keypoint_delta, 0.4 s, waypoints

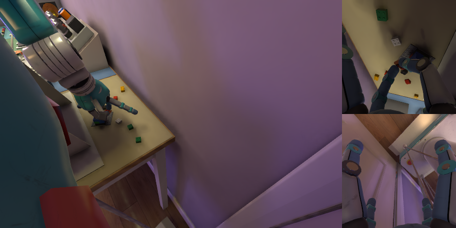R 185 516 -212, -1 100 -1, -68 0 73, 126, tips 0 -73 123, 72 0 123, 0 72 123, -72 0 123. L -201 320 338, 5 94 34, -15 34 -93, 4, tips 0 9 123, 94 0 111, 0 -9 123, -90 0 114. Base. Head 47 45. Camera 1186, 0 71 71, 100 0 0

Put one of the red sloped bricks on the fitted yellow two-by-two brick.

R500500499501499501501499502r500500500 L488504502483496516471497507t500499500i500500500m500502499r497500496 B500500500 E500500
